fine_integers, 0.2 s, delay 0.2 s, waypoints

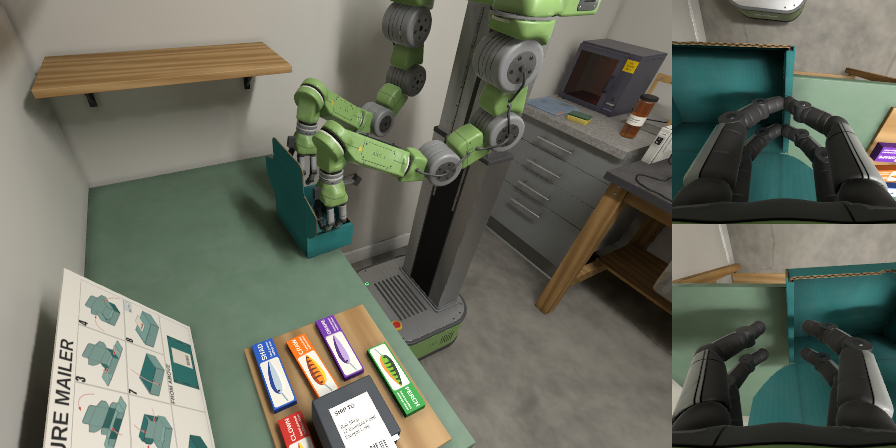R 480 -106 940, 17 0 -99, -2 100 0, 40, tips 18 -28 147, 18 28 147, -18 28 146, -18 -28 146. L 481 121 915, 0 0 -100, -6 100 0, 0, tips 19 5 146, 18 -7 146, -18 -8 147, -18 3 145. Base. Camera 830 804 1550, -37 -68 -64, -90 44 4
47952,-10587,93970,-362,29736,13,3960,1839,-2779,14670,1842,2781,14658,-1842,2769,14625,-1842,-2755,14638,48138,12076,91549,900,-31385,-60,0,1858,509,14606,1842,-680,14616,-1842,-808,14741,-1842,320,14517,0,0,0

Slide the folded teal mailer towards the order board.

47773,-10498,94170,-367,29714,16,4073,1839,-2776,14675,1842,2783,14597,-1842,2780,14619,-1842,-2734,14631,47961,11718,90749,855,-31385,-32,0,1858,-281,14176,1842,771,14004,-1842,914,13948,-1842,-990,13927,-10,16,11
